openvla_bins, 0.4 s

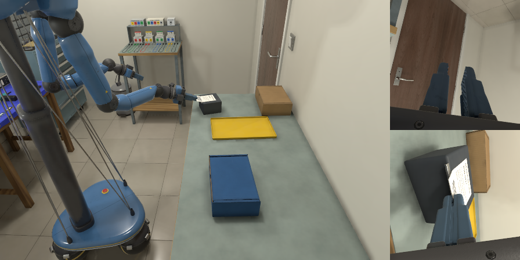R -2 -185 1475, 93 14 33, 30 -84 -46, 1. L -356 -342 1652, 67 18 72, -61 -42 68, 20. Base. Camera 745, -3 -83 -55

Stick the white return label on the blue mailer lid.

128 124 125 128 128 128 0 128 128 128 128 128 128 54 128 128 128
